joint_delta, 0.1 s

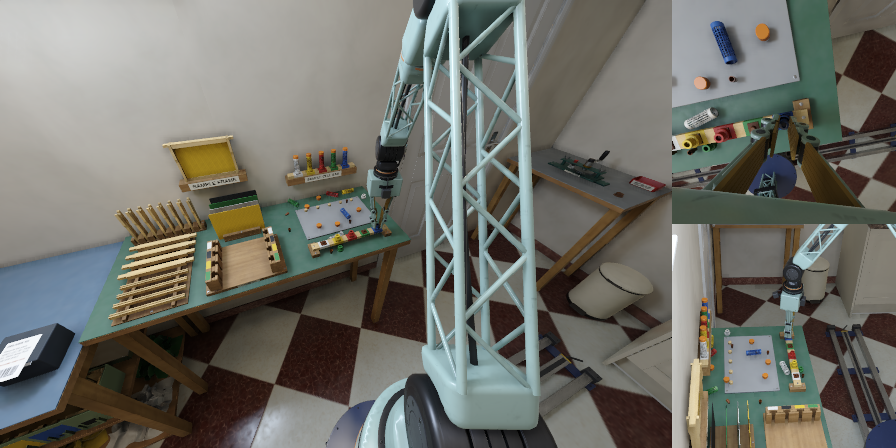R joints 22 38 111 -1 30 -2, 693 -271 63, 0 -1 -100, -34 -94 0, 17. Torso joints 161. Camera 57 179 711, 70 -28 -66, -37 -93 0

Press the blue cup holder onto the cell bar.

R500511501499488501491
